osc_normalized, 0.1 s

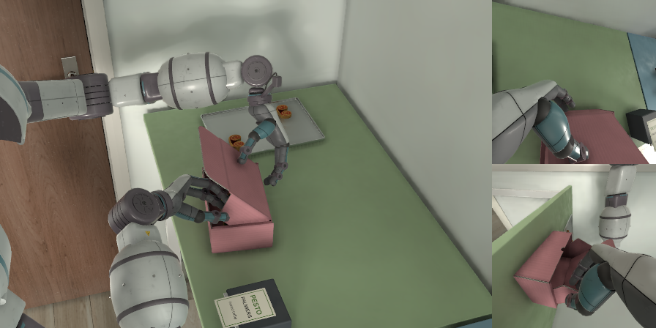R 514 219 138, 87 -6 -48, 10 99 7, 19, tips 21 31 153, 28 71 154, 6 71 154. L 634 359 120, -54 -68 -49, -69 3 72, 90, tips 22 -2 153, 30 -113 154, 6 -113 154. Base. Camera 361 -823 1154, 15 75 -64, 98 -19 1

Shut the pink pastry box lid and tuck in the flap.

[-0.058, -0.002, 0.041, 0.000, 0.000, 0.000, 0.35, 0.000, 0.008, 0.006, 0.006, 0.000, 0.008, 0.000, 0.002, 0.006, 0.000, 0.000, 0.000, 0.000, 0.000, 0.000, -0.51, 0.000, 0.000, 0.000, 0.000, 0.000, 0.000, 0.000, 0.000, 0.000, 0.000, 0.000, 0.000]
